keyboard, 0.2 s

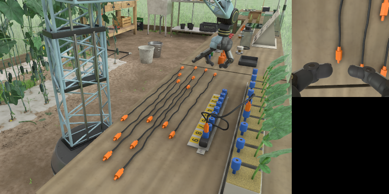R 404 442 1261, -5 100 3, -88 -6 46, 27, tips 0 -26 158, 30 125 157, 0 24 160, -30 122 159. Base. Camera 495, 0 45 89, 100 -1 0

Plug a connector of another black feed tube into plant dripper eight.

> a1 f6 s4 x1
